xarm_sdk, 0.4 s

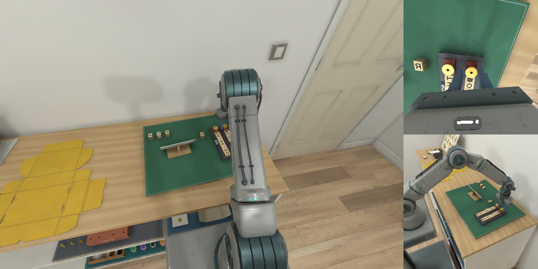R 660 -133 59, 1 -1 -100, 28 -96 1, 36. Base. Camera 2 134 719, 68 -14 -72, -20 -98 0
arm.set_servo_cartesian([659.6, -132.8, 58.5, 179.5, -0.3, 16.3])
arm.set_gripper_position(276)
base.move(0.0, 0.0, 0.0)

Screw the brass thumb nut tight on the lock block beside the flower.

arm.set_servo_cartesian([659.5, -132.7, 58.5, 179.8, 0.0, 67.9])
base.move(-0.2, 0.0, 0.0)
